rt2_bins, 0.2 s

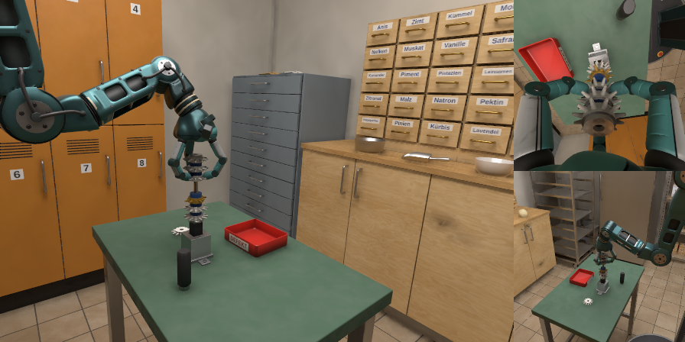R 420 -52 200, 0 -1 -100, -67 74 -1, 35, tips 0 -26 138, 23 13 138, -23 13 138. Base. Camera 25 -658 391, 68 69 -23, 72 -69 4

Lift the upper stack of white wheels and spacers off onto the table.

0 127 128 150 129 128 128 220 128 128 128 128 128 128 128 128 128 128 128 128
